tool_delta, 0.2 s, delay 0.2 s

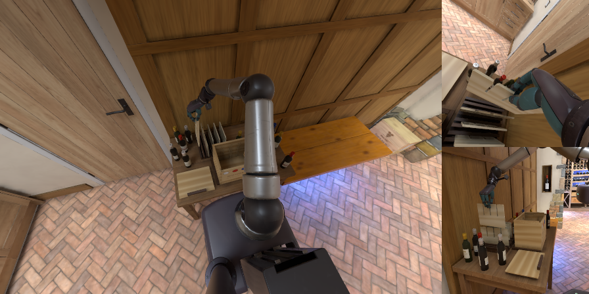R -150 667 638, 0 100 0, -100 0 -7, 0, tips 16 39 124, 24 54 125, 7 55 125, -10 42 56, -22 42 51. Base. Camera 990, 0 84 55, 100 0 0

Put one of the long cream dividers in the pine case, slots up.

R531466449500501542499t501512496i498493497m499494497r500500500l501499501 B500500500
